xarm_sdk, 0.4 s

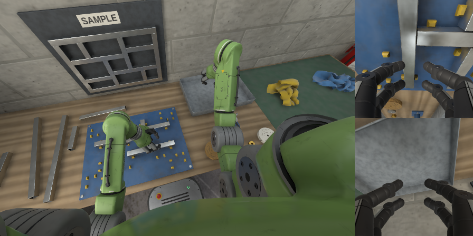R 584 -335 178, 44 -13 -89, 27 96 0, 35, tips 18 -25 146, 18 26 146, -18 25 146, -18 -25 146. L 353 31 59, 0 -37 -93, 100 0 0, 29, tips 18 23 146, 18 -23 146, -18 -22 146, -18 22 146. Base. Camera 97 -18 675, 51 -13 -85, -25 -97 0
right.set_servo_cartesian([583.8, -334.8, 178.3, -179.9, 27.1, 164.1])
right.set_gripper_position(234)
right.move_thumb(18.3, -25.0, 146.2)
right.move_index(18.4, 25.6, 146.1)
right.move_middle(-18.4, 25.2, 146.3)
right.move_ring(-18.4, -25.2, 146.0)
left.set_servo_cartesian([353.1, 31.2, 58.6, 179.7, 21.4, 89.9])
left.set_gripper_position(196)
left.move_thumb(18.3, 22.5, 145.6)
left.move_index(18.4, -22.6, 145.7)
left.move_middle(-18.4, -22.5, 145.7)
left.move_ring(-18.4, 22.3, 146.0)
base.move(0.0, 0.0, 0.0)

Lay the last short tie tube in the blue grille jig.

right.set_servo_cartesian([585.0, -335.0, 177.5, -179.9, 27.0, 164.1])
right.set_gripper_position(231)
right.move_thumb(18.3, -25.1, 146.2)
right.move_index(18.4, 24.9, 146.0)
right.move_middle(-18.4, 25.6, 146.2)
right.move_ring(-18.4, -25.3, 146.0)
left.set_servo_cartesian([438.3, 72.0, 67.3, 180.2, 21.5, 90.2])
left.set_gripper_position(227)
left.move_thumb(18.2, 24.5, 146.6)
left.move_index(18.4, -24.6, 146.7)
left.move_middle(-18.4, -25.5, 146.7)
left.move_ring(-18.4, 25.3, 147.0)
base.move(0.1, 0.2, 0.0)
